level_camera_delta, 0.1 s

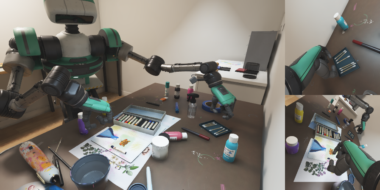R -150 313 472, 1 100 0, 78 -1 63, 10, tips 18 29 106, 17 65 107, 6 43 74, -10 41 66, -22 39 60. L 341 347 608, 10 99 12, -43 -7 90, 14, tips 17 -27 106, 17 -69 108, 6 -44 75, -10 -41 66, -21 -39 60. Base. Camera 406, 0 37 93, 100 0 0

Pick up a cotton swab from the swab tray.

R500500500500500500501t500500500i500500500m500500500r500500500l500500500 L501503500498500501493t500497500i501509500m500500499r500500501l500500500 B500500500
